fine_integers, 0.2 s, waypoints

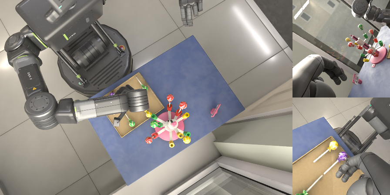R 508 -58 874, 27 1 -96, -95 -15 -27, 34, tips 15 23 124, 24 71 125, 6 71 125, -10 40 66, -21 39 59. L 445 308 1061, 48 -9 -87, -62 66 -41, 33, tips 15 -23 124, 24 -71 126, 6 -71 125, -10 -40 66, -21 -39 60. Camera 667 -87 1899, -13 10 -99, 67 74 -1
50815,-5831,87436,-22288,19187,-3014,3362,1536,2263,12447,2378,7139,12509,641,7112,12529,-986,4025,6603,-2097,3931,5920,44530,30781,106106,-10709,24719,-3929,3326,1490,-2261,12433,2359,-7073,12569,650,-7102,12544,-991,-3990,6575,-2146,-3875,5975

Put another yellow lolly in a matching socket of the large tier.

52145,-5125,87227,-23919,17246,-3348,3364,1525,2273,12448,2376,7145,12507,639,7118,12525,-990,4025,6614,-2150,3960,5859,44538,30779,106092,-10709,24719,-3942,3345,1502,-2216,12435,2356,-7078,12567,647,-7107,12541,-1000,-4059,6480,-2105,-3924,5942
